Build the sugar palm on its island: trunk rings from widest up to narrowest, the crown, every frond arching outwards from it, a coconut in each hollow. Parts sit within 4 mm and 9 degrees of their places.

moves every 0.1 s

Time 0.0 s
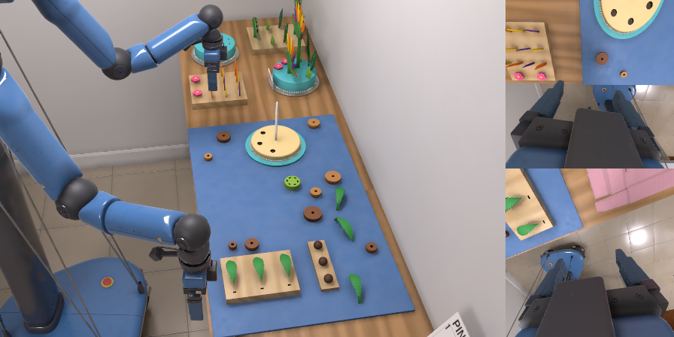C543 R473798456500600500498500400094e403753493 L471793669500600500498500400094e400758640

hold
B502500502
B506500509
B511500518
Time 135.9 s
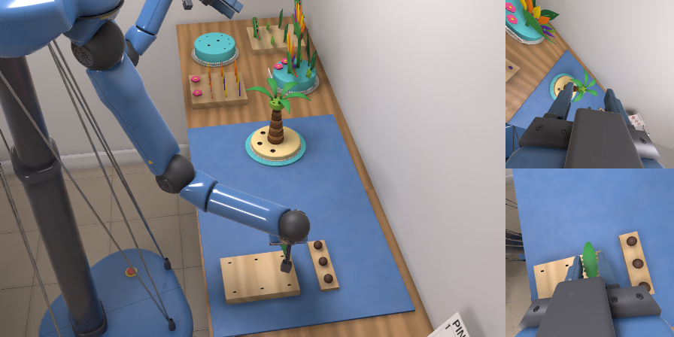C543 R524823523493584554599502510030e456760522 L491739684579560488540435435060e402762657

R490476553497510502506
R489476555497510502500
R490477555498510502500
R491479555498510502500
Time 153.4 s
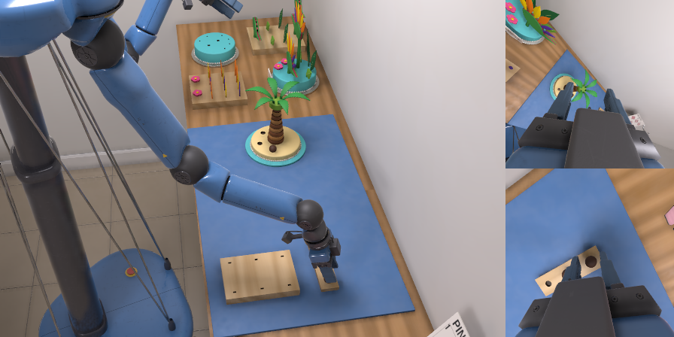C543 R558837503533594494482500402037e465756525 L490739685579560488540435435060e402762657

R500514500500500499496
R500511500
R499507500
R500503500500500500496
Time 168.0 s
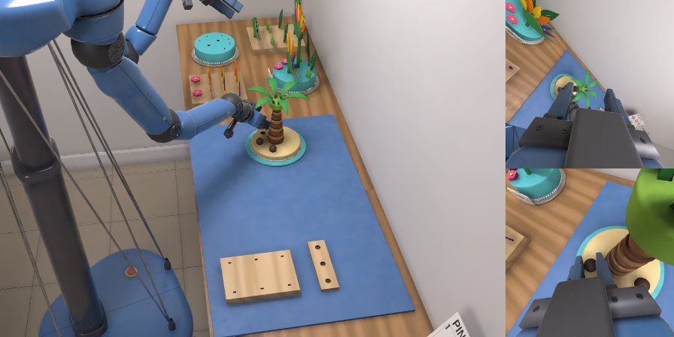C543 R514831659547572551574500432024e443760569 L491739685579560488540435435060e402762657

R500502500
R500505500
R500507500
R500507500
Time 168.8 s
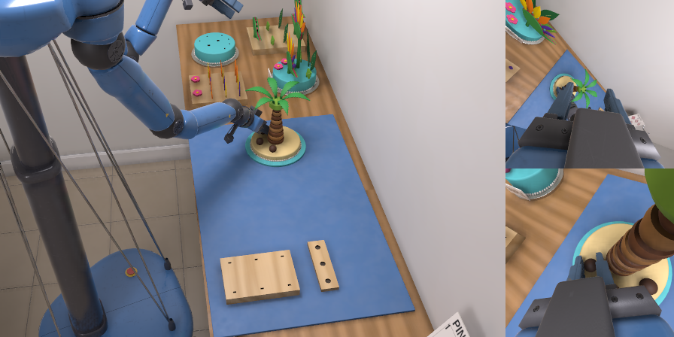C543 R514836660547572551574500432024e445758571 L491739685579560488540435435060e402762657

R500501499500499500506
R500500499500500500500
hold
hold
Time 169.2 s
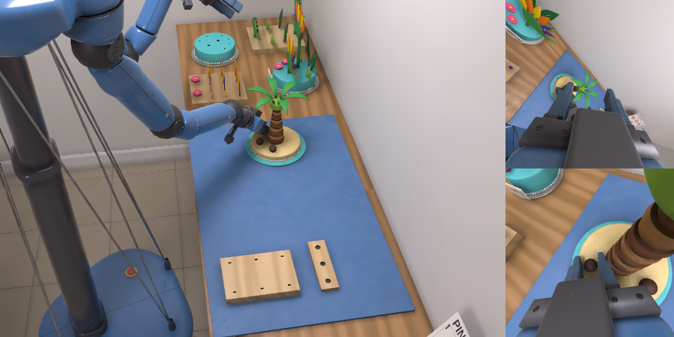C543 R514836659547572551574500433030e445758571 L491739685579560488540435435060e402762657

hold
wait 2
R497495497
R493489494
R485484490
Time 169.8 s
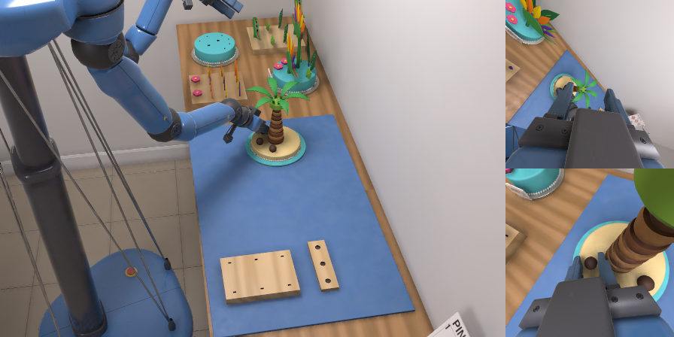C543 R512834658547572551574500433030e442760568 L491739685579560488540435435060e402762657

R477481486499500501529
R470483475497500502500
R466486462496500503500
R465492452495500504500
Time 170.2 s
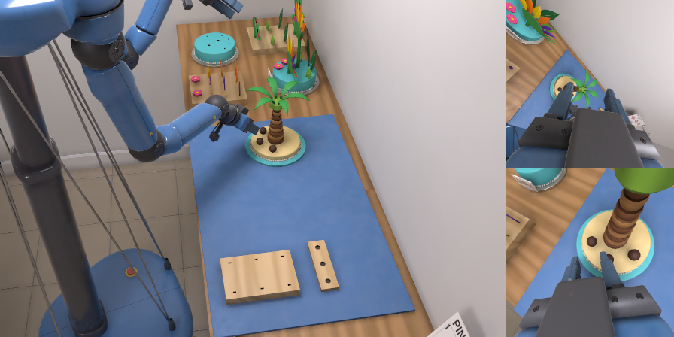C543 R500827647545575548574499433046e431766553 L491739685579560488540435435060e402762657

R468496449495499504500
R471498450495499503500
R474498455496500503500
R480498468
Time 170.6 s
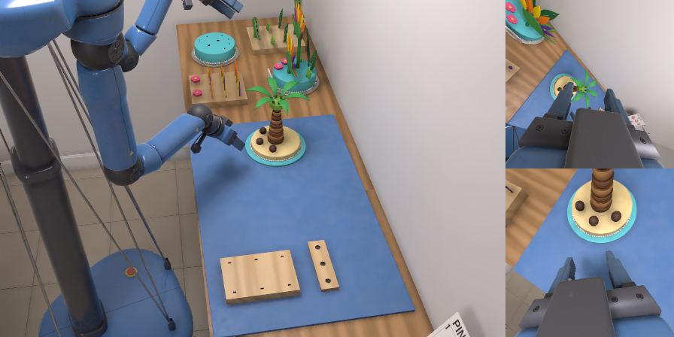C543 R487825626540581543575499433059e419769535 L491739684579560488540435435060e402762657

R488498481
R494499492
hold
hold
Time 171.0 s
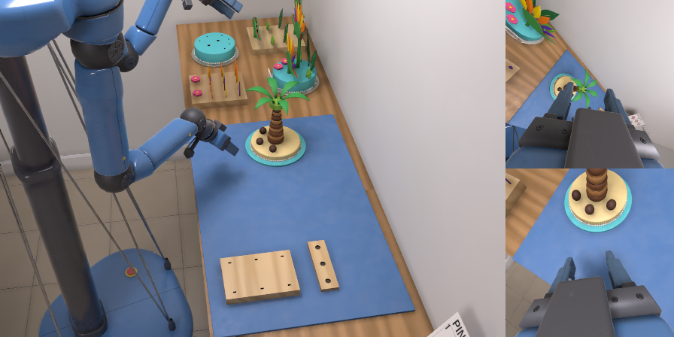C543 R484825621540581543574499433059e415768530 L490739685579560488540435435060e402762657

hold
R500500499
hold
hold
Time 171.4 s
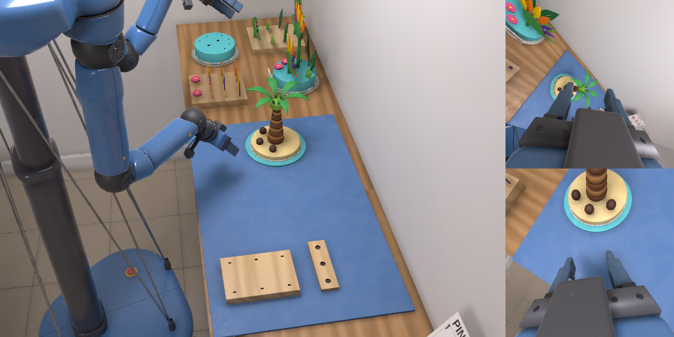C543 R484825621540581543574499433059e415768530 L491739685579560488540435435060e402762657

hold
hold
hold
hold
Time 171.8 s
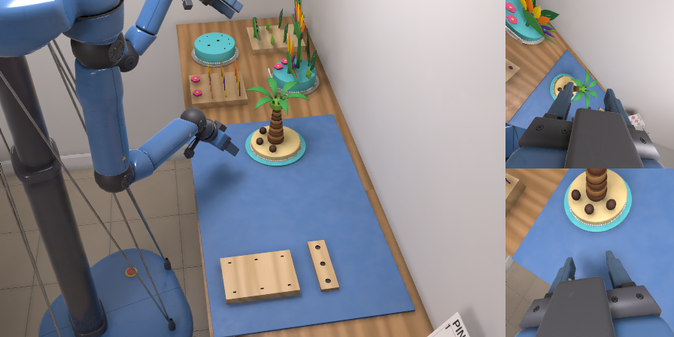C543 R484825621540581543574499433059e415768530 L491739685579560488540435435060e402762657

hold
hold
hold
hold
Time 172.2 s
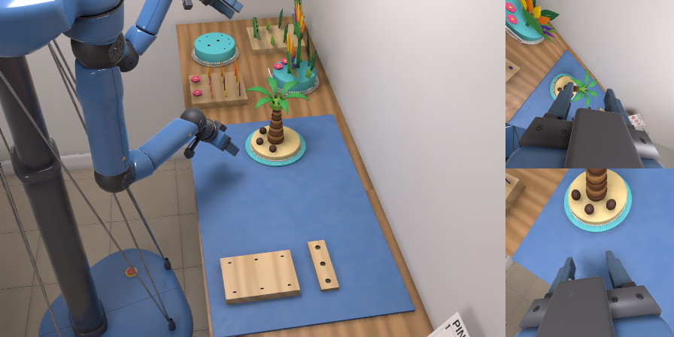C543 R484825621540581543574499433059e415768530 L491739685579560488540435435060e402762657

done
